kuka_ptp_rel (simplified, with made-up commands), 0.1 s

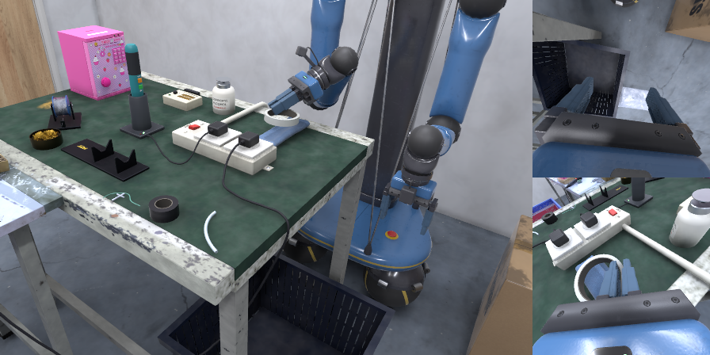R joints -38 -2 136 -57 -99 -135, 461 -152 812, 72 -49 -49, -57 -83 -1, 10. L joints 3 2 111 0 -113 -3, 435 235 599, 0 0 -100, 0 100 0, 94. Torso joints 430. Camera 1307 390 1210, -71 -47 -52, -57 82 4

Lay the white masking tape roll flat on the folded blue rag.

R: PTP_REL {A1 -0.10, A2 -0.45, A3 -0.73, A4 0.06, A5 0.58, A6 1.04}
R: GRIP(8.2)
